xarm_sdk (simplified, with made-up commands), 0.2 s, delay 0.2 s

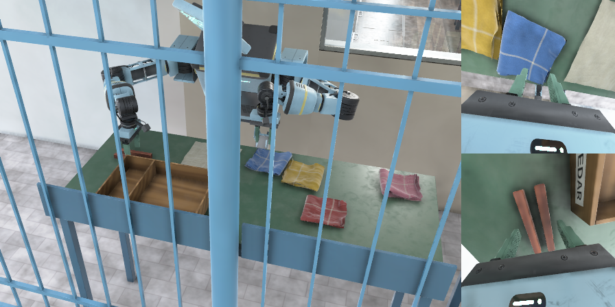R 549 -307 39, 0 -1 -100, 100 1 0, 74. L 410 206 98, 3 0 -100, 0 -100 0, 41. Base. Camera 2002 533 1170, -79 -23 -58, -28 96 0
right.set_servo_cartesian([549.3, -307.3, 39.1, 179.8, 0.3, 90.4])
right.set_gripper_position(575)
left.set_servo_cartesian([410.3, 205.7, 97.7, 179.7, -1.8, 0.1])
left.set_gripper_position(319)
base.move(0.0, 0.0, 0.0)

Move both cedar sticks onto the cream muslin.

right.set_servo_cartesian([549.5, -307.8, 22.3, 179.9, 0.3, 90.4])
right.set_gripper_position(552)
left.set_servo_cartesian([410.4, 205.8, 97.7, 179.7, -1.8, 0.1])
base.move(0.0, 0.1, 0.0)
